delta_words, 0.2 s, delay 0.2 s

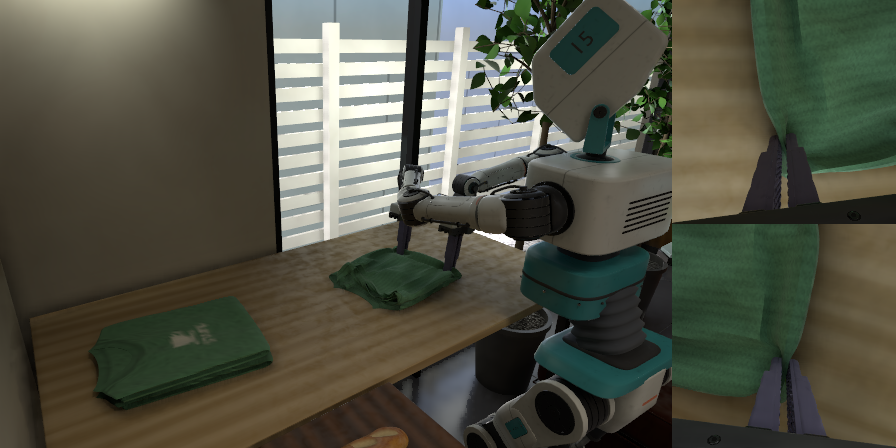R 349 635 1278, -12 99 -11, 73 16 66, 8. L 224 639 1419, -8 99 -8, -74 -11 -66, 7. Base. Camera 658, 0 36 93, 100 0 0

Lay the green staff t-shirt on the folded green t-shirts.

R left 1 up 6 near 1 tipaway 0 close 2 L left 3 up 3 near 3 close 1 B500500500
